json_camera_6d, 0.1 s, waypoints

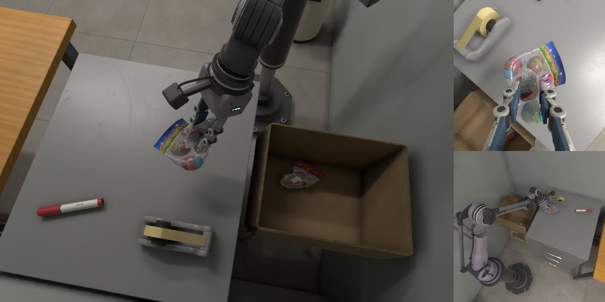R -48 -33 509, -35 51 78, -50 -81 31, 26. Camera 1357, 3 -32 -95
{"arm": {"position": [-0.048, -0.033, 0.509], "rotation": [-0.790, 0.282, -0.544, -0.499, -0.811, 0.306], "gripper": 0.026}}

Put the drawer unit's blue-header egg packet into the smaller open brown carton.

{"arm": {"position": [0.097, -0.010, 0.515], "rotation": [-0.758, 0.525, -0.388, -0.640, -0.713, 0.285], "gripper": 0.025}}
